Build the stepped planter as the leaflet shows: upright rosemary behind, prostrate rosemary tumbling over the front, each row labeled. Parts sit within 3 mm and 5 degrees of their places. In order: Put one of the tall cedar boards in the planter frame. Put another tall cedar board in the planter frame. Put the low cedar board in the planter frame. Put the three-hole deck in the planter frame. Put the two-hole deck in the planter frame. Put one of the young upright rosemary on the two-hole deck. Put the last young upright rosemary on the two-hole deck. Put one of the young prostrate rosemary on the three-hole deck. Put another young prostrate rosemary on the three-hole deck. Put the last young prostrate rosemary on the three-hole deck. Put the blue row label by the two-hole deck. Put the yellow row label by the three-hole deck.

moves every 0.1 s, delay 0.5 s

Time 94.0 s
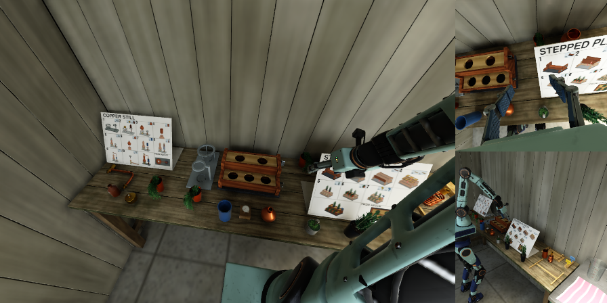C545 R594621347501588548600500497090e549503263

R529512457500499499500
R527516460501499499500
R527524462
R524531466500500500500
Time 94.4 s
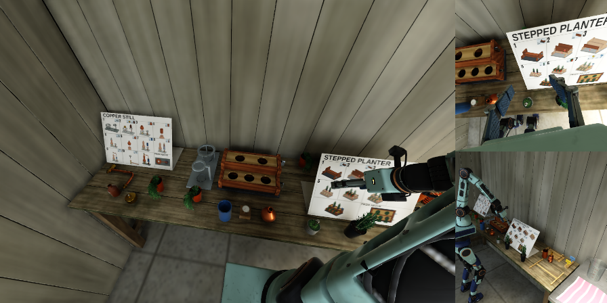C545 R611623329500587550600501499090e554503262

R518537474500499500500
R513541480
R507536489
R503526496
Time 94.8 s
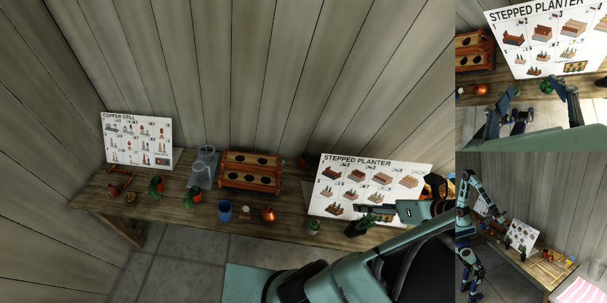C545 R623629311500586551600500500090e562505261

R500515499
R499508500
R500504500
R500501500
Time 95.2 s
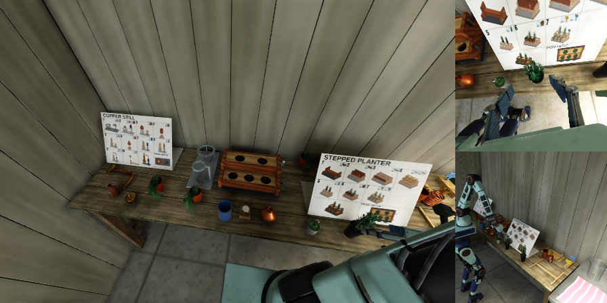C545 R631646300499586551600500501090e580512262

hold
hold
R505503505501500500500
R510507510
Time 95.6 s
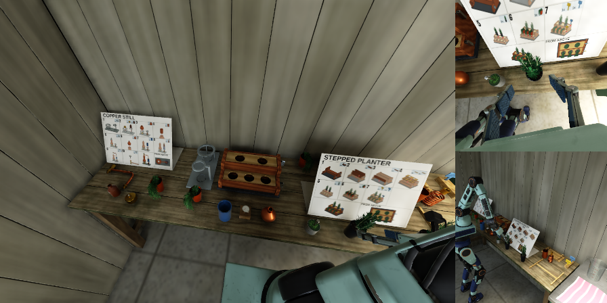C545 R631652300500586551600500501090e586516262

R509512512
R503516512
R501518512
R500519512
